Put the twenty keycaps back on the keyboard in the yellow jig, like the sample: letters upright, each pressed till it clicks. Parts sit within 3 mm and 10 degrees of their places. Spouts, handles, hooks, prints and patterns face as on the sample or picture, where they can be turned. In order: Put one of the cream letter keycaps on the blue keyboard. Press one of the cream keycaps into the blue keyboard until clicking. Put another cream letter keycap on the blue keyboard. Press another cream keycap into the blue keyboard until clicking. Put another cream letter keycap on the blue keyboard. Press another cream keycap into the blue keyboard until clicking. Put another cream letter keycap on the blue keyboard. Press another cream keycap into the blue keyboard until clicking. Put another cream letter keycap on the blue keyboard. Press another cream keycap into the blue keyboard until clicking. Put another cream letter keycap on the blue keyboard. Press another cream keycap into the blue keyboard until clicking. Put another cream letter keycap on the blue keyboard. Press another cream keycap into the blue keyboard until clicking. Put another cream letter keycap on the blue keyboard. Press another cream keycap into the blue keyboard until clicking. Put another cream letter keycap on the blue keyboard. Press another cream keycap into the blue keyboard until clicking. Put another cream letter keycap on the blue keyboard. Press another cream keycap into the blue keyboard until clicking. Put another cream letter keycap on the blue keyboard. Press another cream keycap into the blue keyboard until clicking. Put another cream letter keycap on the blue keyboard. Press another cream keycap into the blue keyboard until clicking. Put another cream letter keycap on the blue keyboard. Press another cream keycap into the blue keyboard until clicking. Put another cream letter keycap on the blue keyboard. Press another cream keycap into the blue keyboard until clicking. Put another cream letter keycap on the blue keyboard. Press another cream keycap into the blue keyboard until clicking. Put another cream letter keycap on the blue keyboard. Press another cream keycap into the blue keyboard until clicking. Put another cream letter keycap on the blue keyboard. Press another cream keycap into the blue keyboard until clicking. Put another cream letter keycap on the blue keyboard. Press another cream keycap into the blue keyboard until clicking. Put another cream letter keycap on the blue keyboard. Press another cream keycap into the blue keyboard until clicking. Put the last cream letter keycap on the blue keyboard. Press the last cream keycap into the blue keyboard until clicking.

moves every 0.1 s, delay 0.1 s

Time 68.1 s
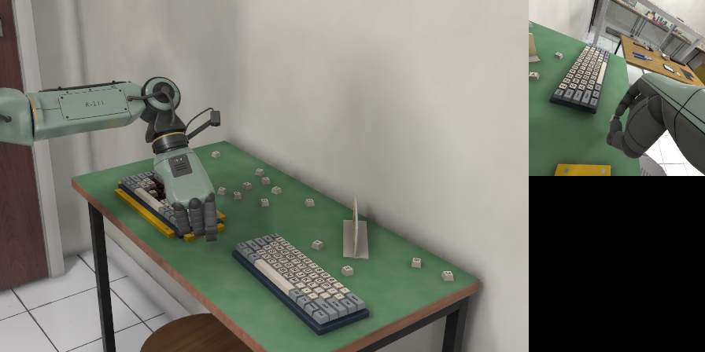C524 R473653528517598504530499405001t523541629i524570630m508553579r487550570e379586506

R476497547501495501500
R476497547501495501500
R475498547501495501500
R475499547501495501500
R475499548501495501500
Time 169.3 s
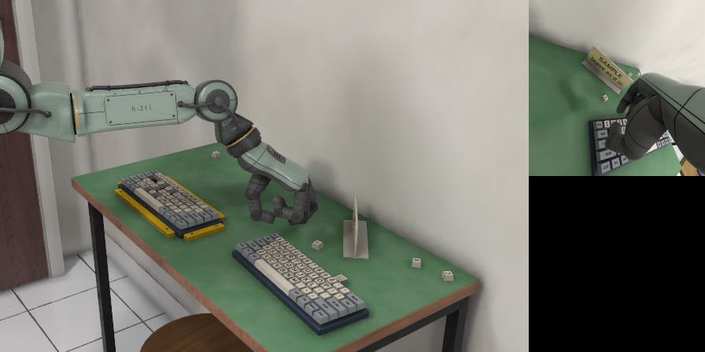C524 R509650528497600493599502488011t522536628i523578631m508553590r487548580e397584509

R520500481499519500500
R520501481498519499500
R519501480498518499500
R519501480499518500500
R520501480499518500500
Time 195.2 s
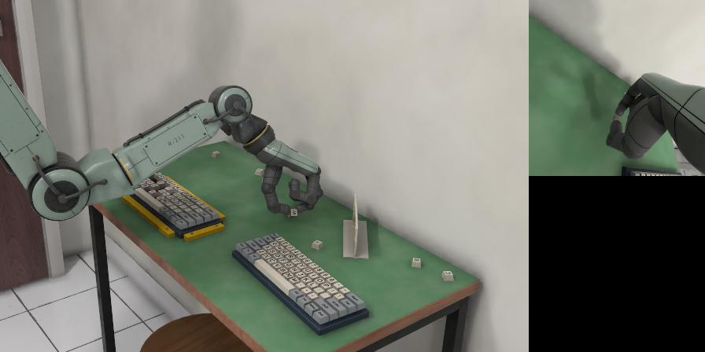C524 R515659557507597475597500526003t522539628i524569630m508553579r487550570e410627521

R499501503483500495500
R499501503483500495500
R499502503483500495500
R499503502483500495500
R499503502482500495500
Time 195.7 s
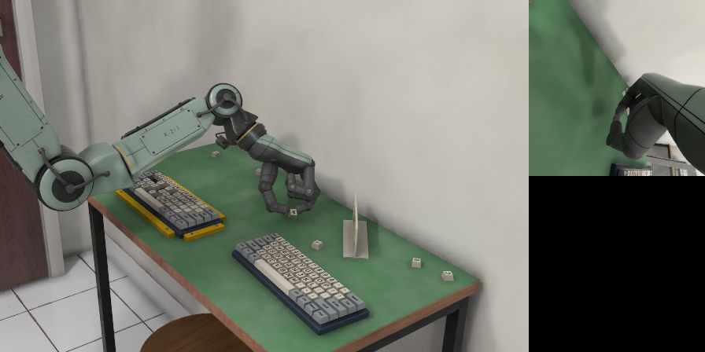C524 R515659557515583446596500526003t522539628i524569630m508553579r487550570e410626527

R500504502483500495500
R500506502486500496500
R499507502489500497500
R499507501494499498500
R500506500
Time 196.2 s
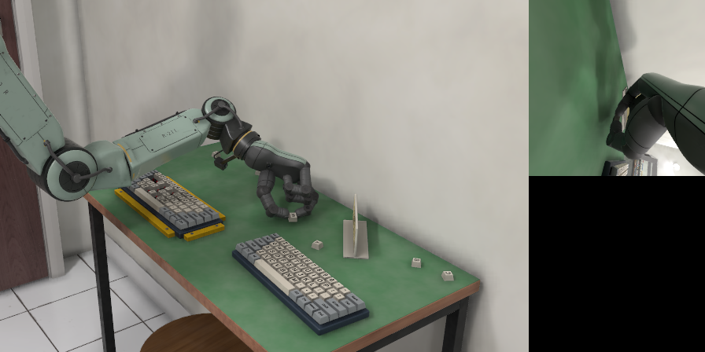C524 R515661557520564426596500526003t522539628i524569630m508553579r487550570e410624533

R500504499500500500500t500501500i500499500
Rt500499500i500501500
hold
Rt500499500i500501500
Rt500499500i500501500
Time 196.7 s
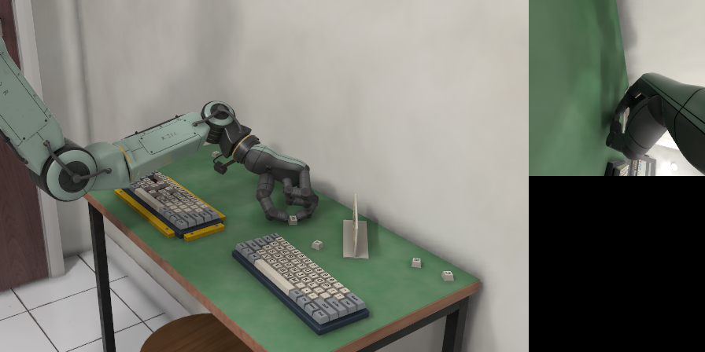C524 R515662557521564426596500527005t522538629i524571631m508553579r487550570e410624533

Rt500496500i499503500
Rt500495500i499506500m500500503r500499503
Rt500497500m500499506r500499506
Rt500501500m500500507r500499507
R500499500m500500506r500499505
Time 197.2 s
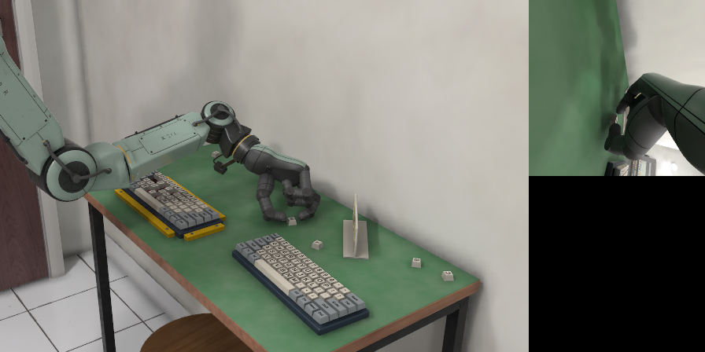C524 R515662557521564426596500527012t522533629i523577631m508552584r487549575e410624533

R499493502504500502500i500501500m500500504r500500503
R499486504510500503500r500500502
R499484504514500504500m500500502
R499486503514500504500
R500491501509500503500
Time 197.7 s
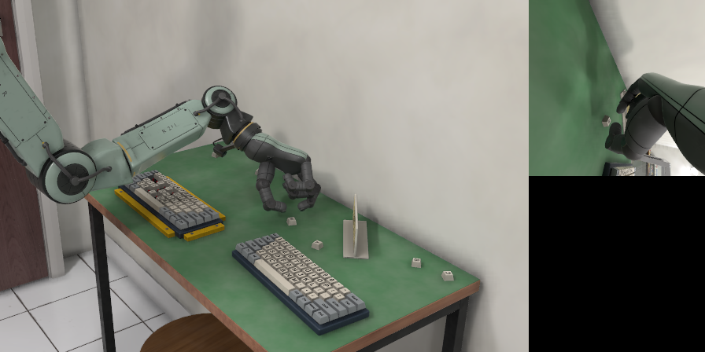C524 R515657559518575437596500527011t522535629i523578631m508552589r487549579e410625532

R500497500
hold
hold
R500497500502505500500
R500494499505510501500
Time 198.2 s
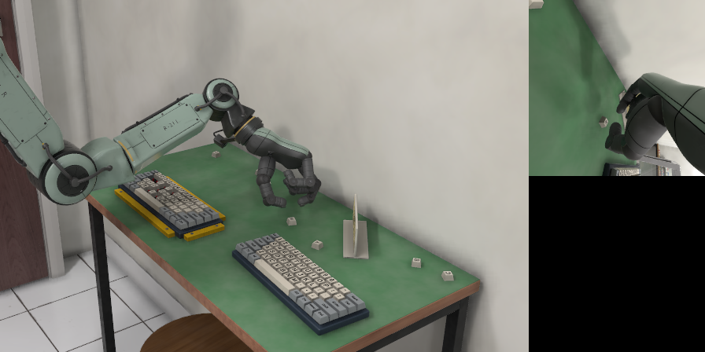C524 R514656560516579441597500526011t522535629i523578631m508552590r487549579e410625531

R501494499507514501500
R501497499507516501500
R501498499507517501500
R500498499508517500500
R500498499508517500500
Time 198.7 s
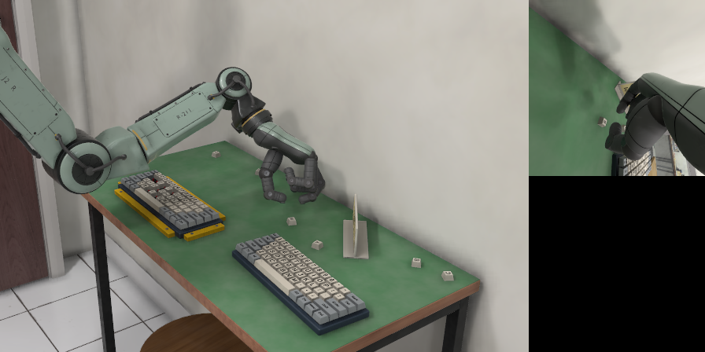C524 R514654560499587450600500498011t522535629i523578631m508552590r487549579e416621534

R500500498508517500500
R500499498508517498500
R499500498508516498500
R500500499508516498500
R500500499507517497500
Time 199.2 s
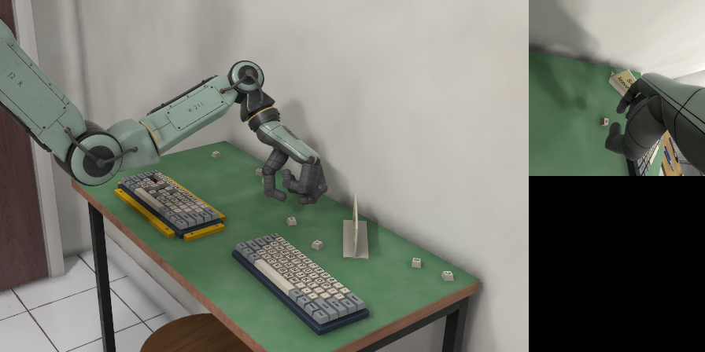C524 R513654559488593467594500467011t522535629i523578631m508552590r487549579e421618536

R499501498507517497500
R499502498507517497500
R499501498506517496500
R498501499506516495500
R498501499506516495500
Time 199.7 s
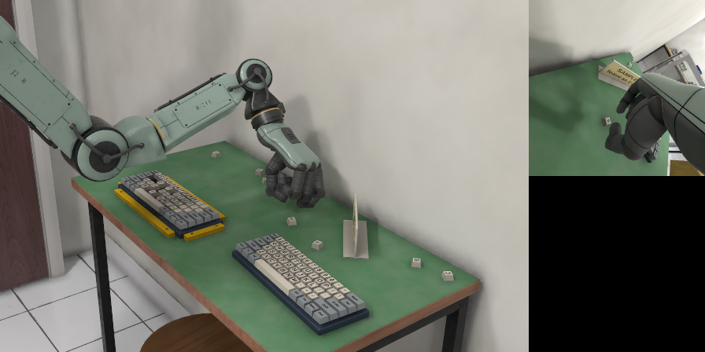C524 R513655559487598483579500438011t522535629i523578631m508552590r487549579e424616537

R498502498506517495500
R498502499505517494500
R497503499505517494500
R497503499505516494500
R498503499504516493500
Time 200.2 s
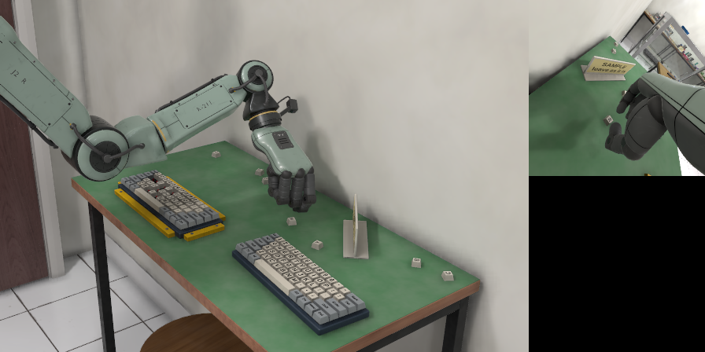C524 R512656559496600497555500416011t522535629i523578631m508552590r487549579e424616537

R498503499503517493500
R497503500503517493500
R497503500503517493500
R497505500502516493500
R498506500501514493500
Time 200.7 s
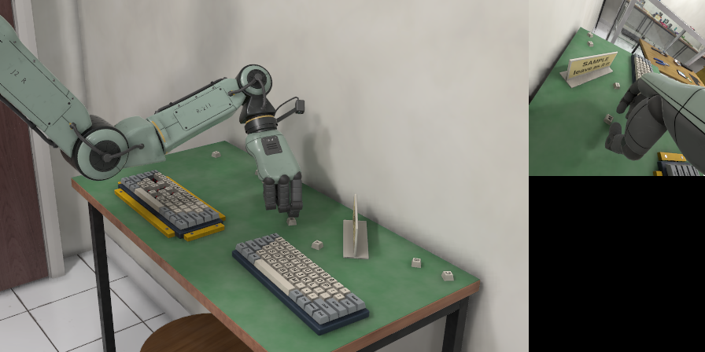C524 R511658559510599503526500403011t522535629i523578631m508552590r487549579e424616538

R498506500501511495500
R499504500501507497500
hold
hold
R504504497500498501500
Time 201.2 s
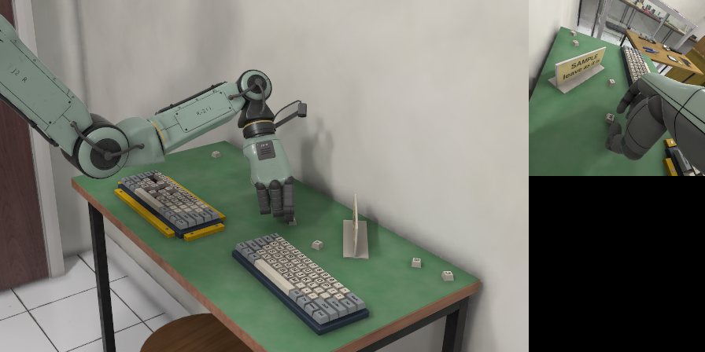C524 R511660559517598502512500401011t522535629i523578631m508552590r487549579e424616539

R507508495t500501500i500498500
R506508497500498500500i500498499
R503506499t501503499i501496498m500500497r500500498
R501504500t500502500i500498500m499500500r500500501
Rt500501500i500499500m499500500r500499500
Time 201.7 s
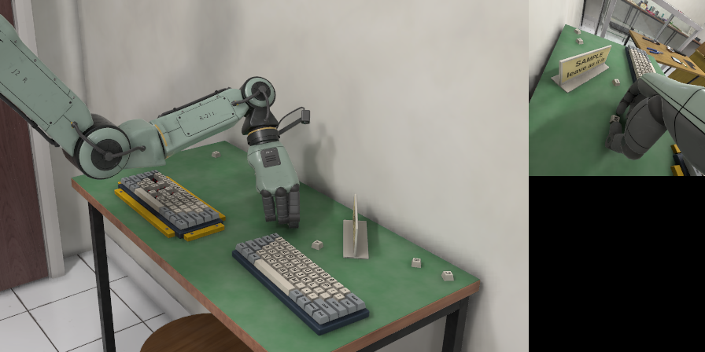C524 R513664558516599503515500401007t522537628i524575630m508552588r487549578e425616538

Rt500499501i500500501m500500502r500500501
Rt500502500i500498500m500500501
Rt500504500i500496500
Ri501495500
Rt500503500
Rt500503500i500498500
Rt500499500
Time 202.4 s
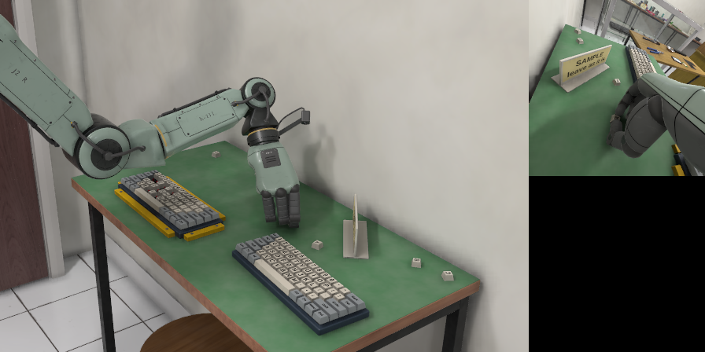C524 R513664558517599503515500401001t522541629i525570631m508552590r487548580e425616538

Rt500501498i500497498m500500497r500500498
Rm500500496r500500496
R499500500t501503499i501496499m500500496
R496497501500495500500m500500496r500500496
R493494503500489500500t500504499m500500496r500500497
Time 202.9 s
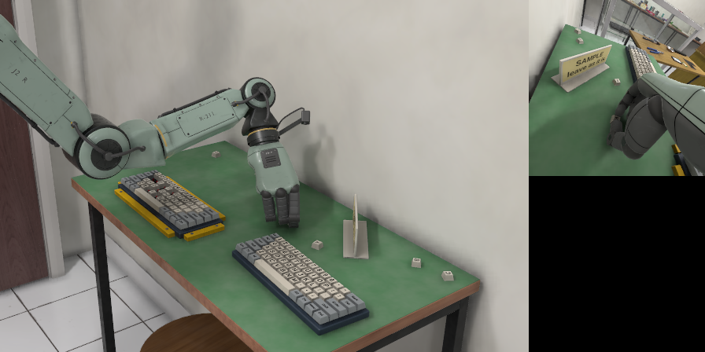C524 R513664558517599503514500401002t522540628i524570630m508552586r487549576e425616538

R489493505500485500500m500500496r500500497
R487494506500483500500m500500497r500501497
R487495507500481500500m500501497
R487495507500481500500
R487496507500482499500r500501499
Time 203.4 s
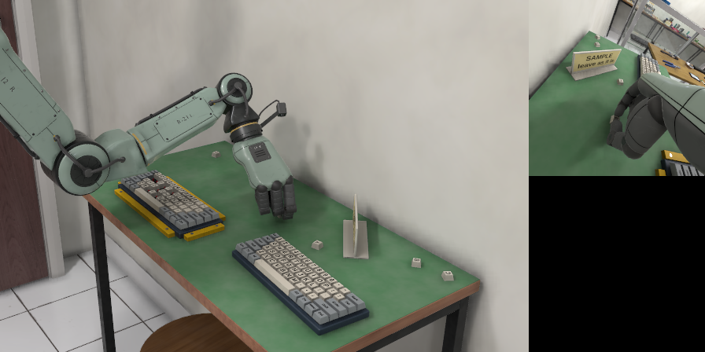C524 R507661561515599507542500409001t522540629i525569631m508553580r487549571e415622533

R487496506500482499500
R487497506500481500500
R487497507501481500500
R487497507501481500500
R487497506500481500500
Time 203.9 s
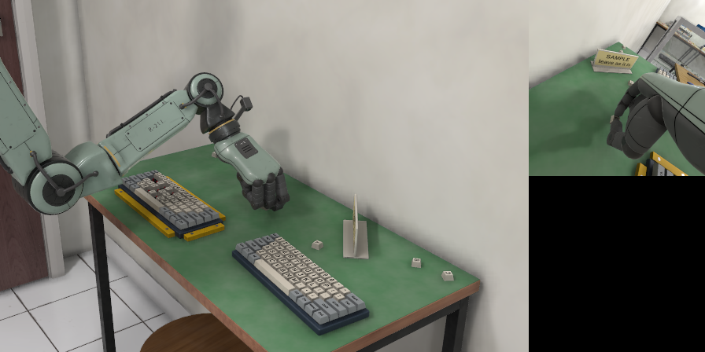C524 R500658565512599512571500430002t522540629i525569631m508553579r487550570e404628526

R487497506500482500500
R487497506500482500500
R487497507501481500500
R487498507501481500500
R487497506500482500500
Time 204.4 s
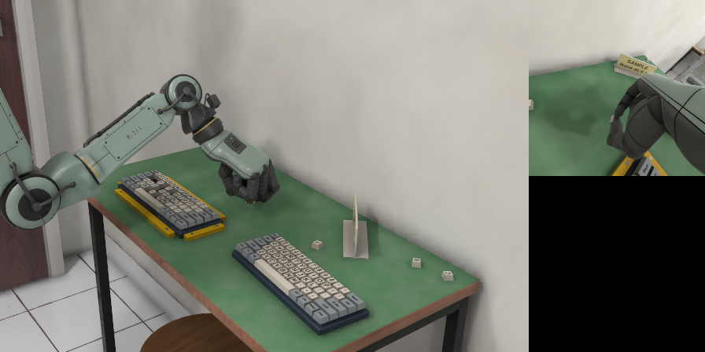C524 R493657569507599515591499459002t522540629i525569631m508553579r487550570e396632519

R487497506500482501500
R488498507501481501500
R488498507501481500500
R487497506500481500500
R487498506500481500500
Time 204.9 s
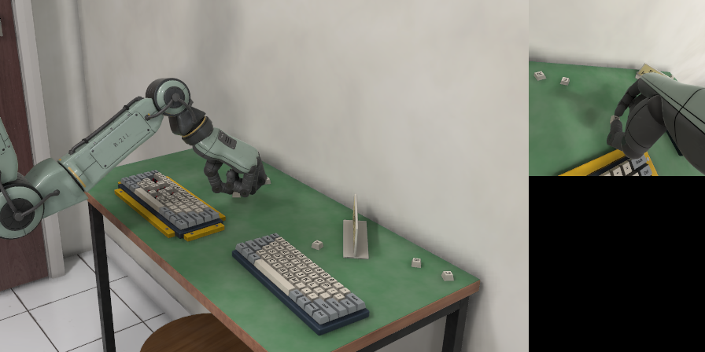C524 R486655573501599516600500494002t522540629i525569631m508553579r487550570e390633514

R487498507501482500500
R487498507501482500500
R487498507501481500500
R488497507500481500500
R488498507500481501500
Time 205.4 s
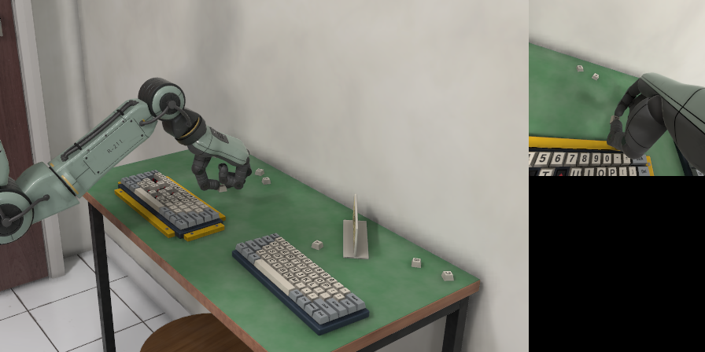C524 R478654577496599516596499529002t522540629i525569631m508553579r487550570e387634511

R487498507500481501500
R487498507500482500500
R487498507501482500500
R487498507501481501500
R487498507500481501500
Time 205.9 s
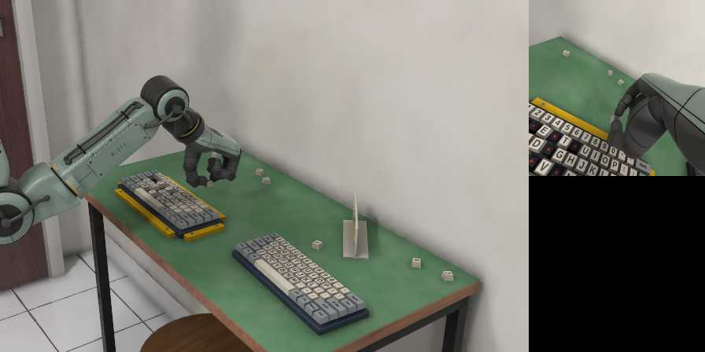C524 R471653581491599513579499561002t522540629i525569631m508553579r487550570e388634511

R487498507500482501500t501503499i500496498
R487499507500482501500
R488499507500481500500
R487498507501481500500
R487499507501481501500
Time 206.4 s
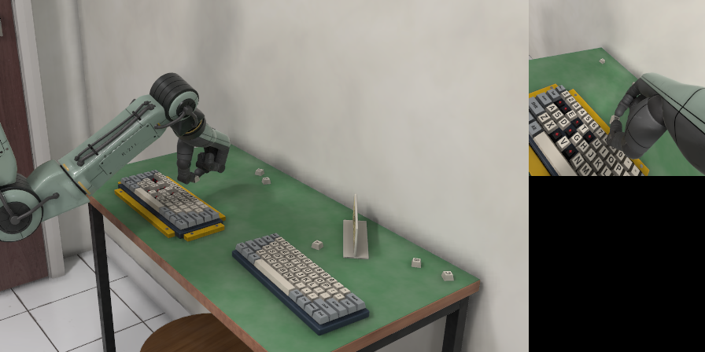C524 R463652585486599508553500585002t522540629i524569631m508553579r487550570e392633513

R487499508500482501500
R487499508500482500500
R487499507500481500500
R487499507500481501500
R487499508500481501500
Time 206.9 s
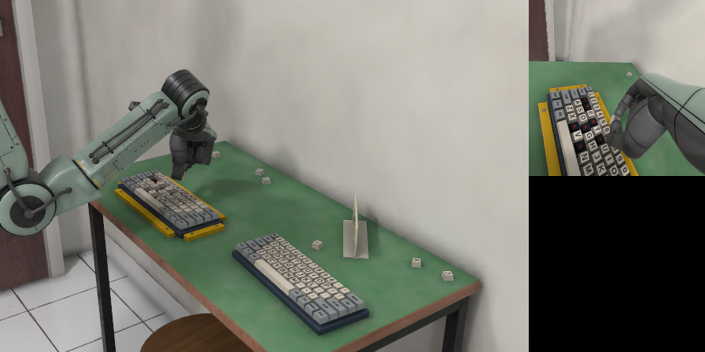C524 R456652589484599503519500598002t522540629i524569631m508553579r487550570e397632516

R487500508500481500500
R486500507500482500500
R486500507500482501500
R487500508500482501500
R487502507500481500500
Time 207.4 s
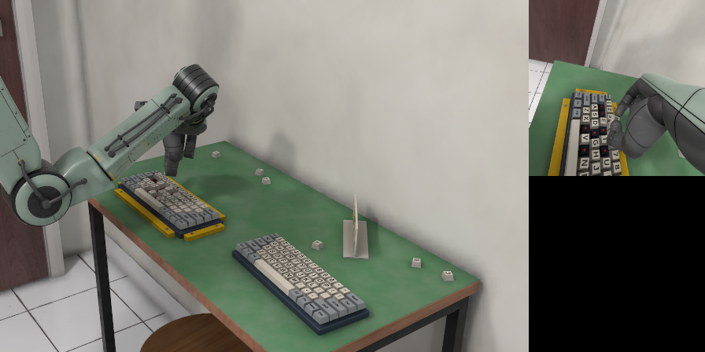C524 R449652593484599497483500599002t522540629i524569631m508553579r487550570e402630521

R487503507500482500500
R489506506500485501500
R491507505500488501500
hold
R499501501
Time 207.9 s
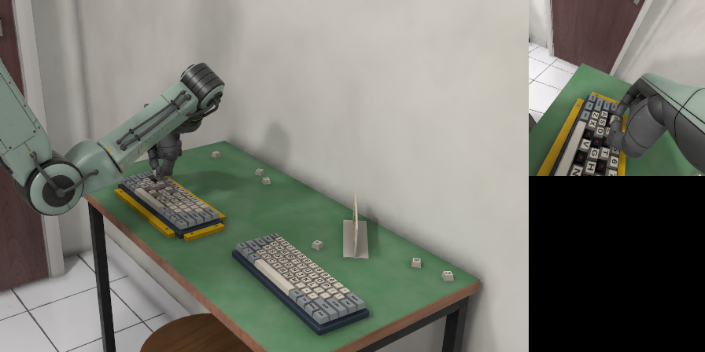C524 R442654596485599492454500589002t522540629i524569631m508553579r487550570e405628527

R500500500501500500500
hold
R500500500500500500500
R500501500t501505498i501496497
R500503500t501506498i501494497m500500499r500501499
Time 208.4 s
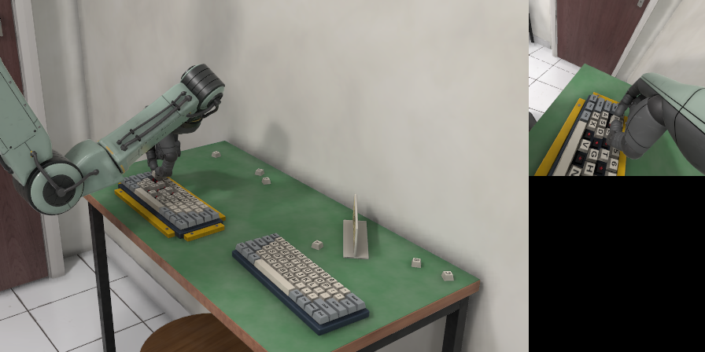C524 R442655596485599492453500588002t522540629i524569631m508553579r487550570e405628527

R500506499m500501498r500501498
R499507499t501507497i501494497m500501498
R499506500m500500498r500500498
R500505500
R500504500t501505498i501495498
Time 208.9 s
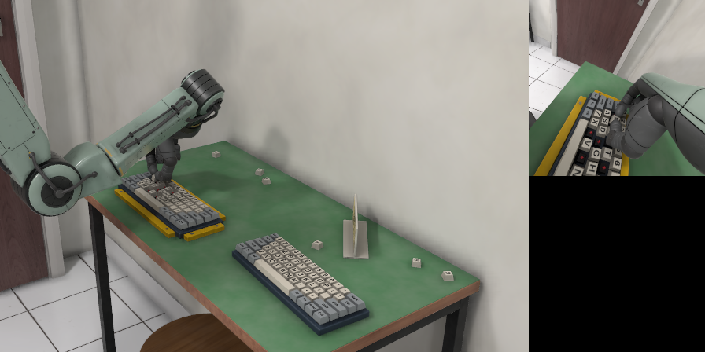C524 R442657596485599492453500588002t523540629i524569631m508554577r487551568e405628526

Rt500502499i500498499r500500501
Rt500499500i500501500m500501501
hold
Rt500498500i500501500
Ri500502500
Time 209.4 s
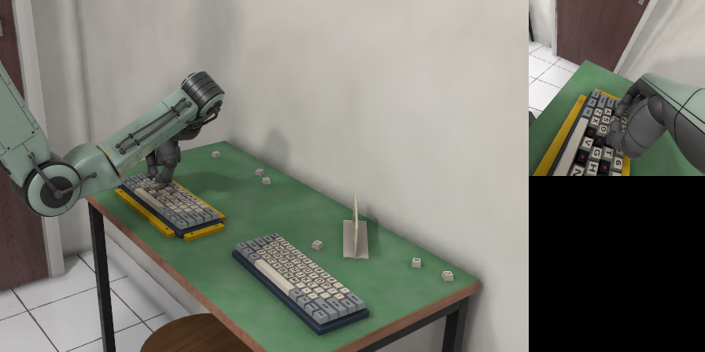C524 R442658596485599492453500588003t523540629i524570631m508554577r487551568e404628526

R500500500t500498501
R500497500t500497501
R500495500t499502500i500498500m500498513r500497511
R500496500504500497500t499507500i500495500
R500498499507500493500i501495500
R500499498509500492500t500505500i501495500
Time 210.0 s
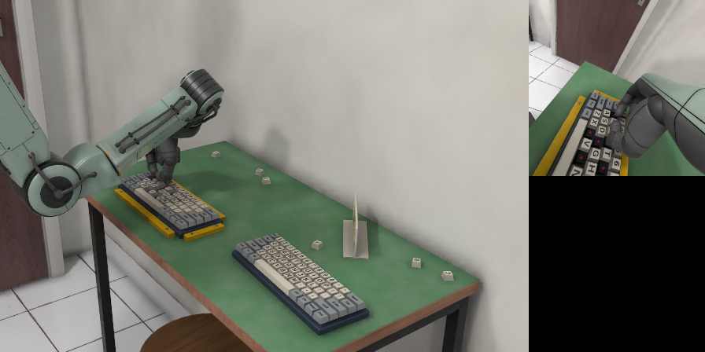C524 R442657596487599494453499588001t522541629i524569631m508552587r487548577e404629525

R499500498508501493500t500504500i500495500
R500502499505501496500t500504500i500496500
R500504500t500504499
R500509501500503500500t501501498i501497498
R500513500500506500500t501502498m500500497r500500498
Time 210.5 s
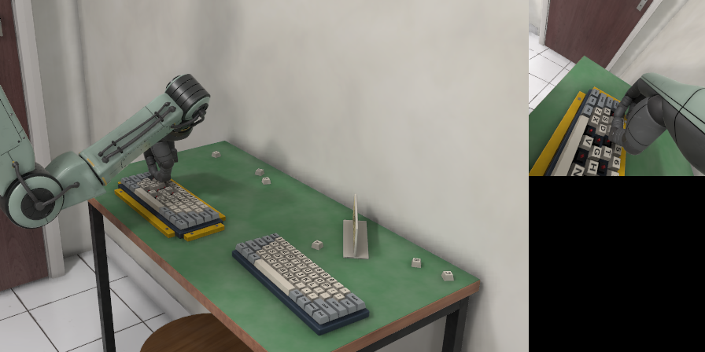C524 R442658596497600505453494588000t522547629i525564632m508552590r487548579e398631520

R500517499t501504498i501496498m500499496r500500497
R500521499t501506499i500495499r500500496
R499521500m500500496r500500496
R499520500m500500496r500500497
Rm500500496r500500497
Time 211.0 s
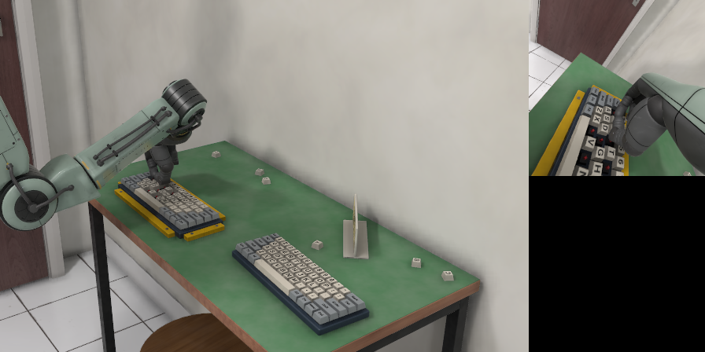C524 R442659596498600507458493591000t522548626i526562627m508552585r487548575e396631519

Rm500500496r500501497
R499518500t501505500
R499506500t501501501i500500501m500500501r500500501
R500493500499501501500t501493503i499509503m500500506r500499505
R503489505499505501500t501488504i498515503m500500505r500499507
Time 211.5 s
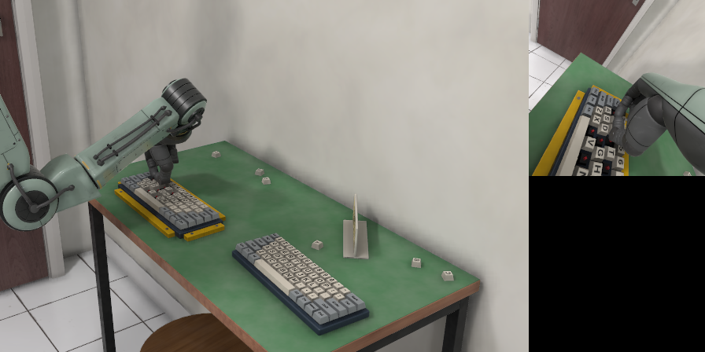C524 R442659596498600506458494591000t522548626i526562628m508552580r487549572e396632519

R507488511500509500500t500489502r500500506
R510493517499514501500i499507500m500501505
R513497522499517502500
R515499525499518502500
R515499525499519502500m500500501
